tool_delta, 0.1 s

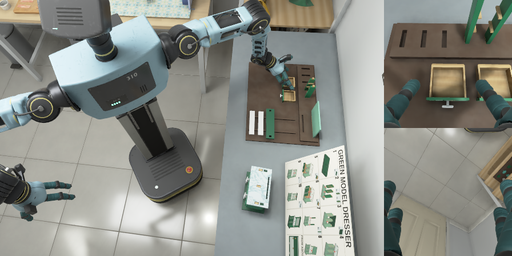R -493 823 148, 0 100 0, 89 0 46, 112, tips 19 -66 131, 19 66 131, -19 66 131, -19 -66 131. L 396 1178 811, 76 64 -9, -12 0 -99, 112, tips 18 92 115, 19 -92 115, -19 -43 131, -19 43 131. Base. Camera 1261, -7 91 42, 100 7 0

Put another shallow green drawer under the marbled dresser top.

R500500500 L494499505t500500500i500500500m500501501r500500500 B500500500
